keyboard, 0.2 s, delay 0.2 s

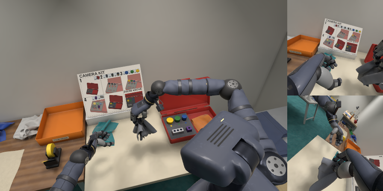R -67 718 634, 0 100 0, -99 0 -17, 0, tips 17 49 120, 24 59 125, 4 54 123, -13 52 122, -28 54 109. L -228 768 576, 64 65 42, 53 2 -85, 40, tips 15 -20 124, 21 -74 125, 4 -74 125, -13 -75 122, -28 -77 109. Base. Camera 977, -4 64 76, 100 7 0

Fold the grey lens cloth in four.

R> d5 r19 w7 e2 L> d5 r4 i1 q1 l3
